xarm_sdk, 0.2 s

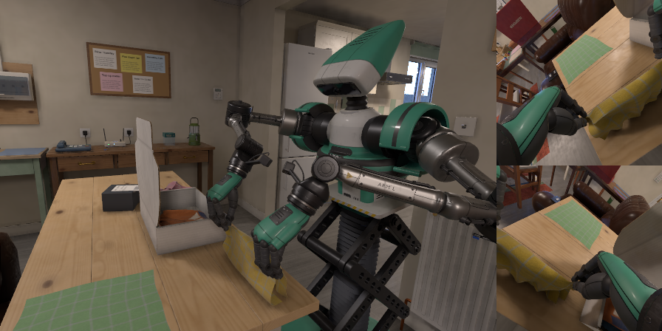R 514 5 895, -10 7 -99, 99 9 -9, 0, tips 14 43 124, 23 53 127, 4 50 126, -12 47 122, -27 49 109. L 512 222 894, -10 -8 -99, -99 11 9, 0, tips 15 -38 125, 22 -51 126, 1 -50 127, -13 -47 121, -27 -49 109. Base. Camera 796 638 1205, -47 -86 -21, -88 47 3
right.set_servo_cartesian([514.0, 5.1, 894.6, -174.5, -4.7, 95.0])
right.set_gripper_position(0)
right.move_thumb(14.5, 42.7, 124.1)
right.move_index(22.7, 53.1, 126.5)
right.move_middle(4.0, 49.9, 125.7)
right.move_ring(-12.3, 47.4, 121.9)
right.move_little(-27.1, 48.9, 109.5)
left.set_servo_cartesian([511.9, 222.5, 893.8, 174.7, -5.1, -95.7])
left.set_gripper_position(0)
left.move_thumb(14.9, -37.6, 125.3)
left.move_index(21.9, -51.3, 126.0)
left.move_middle(1.5, -49.5, 126.8)
left.move_ring(-12.6, -46.9, 121.4)
left.move_little(-27.1, -48.6, 109.5)
base.move(0.0, 0.0, 0.0)

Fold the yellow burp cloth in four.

right.set_servo_cartesian([529.0, 5.1, 878.3, -173.5, -4.7, 94.9])
right.move_thumb(19.7, 78.8, 104.1)
right.move_index(18.6, 29.0, 114.8)
right.move_middle(5.2, 38.5, 119.3)
right.move_ring(-12.3, 48.1, 121.9)
left.set_servo_cartesian([526.8, 222.6, 878.4, 173.6, -4.7, -95.6])
left.move_thumb(19.8, -79.4, 102.9)
left.move_index(18.5, -29.0, 115.2)
left.move_middle(5.6, -36.4, 119.7)
left.move_little(-27.0, -48.6, 109.5)
base.move(0.0, 0.2, 0.0)
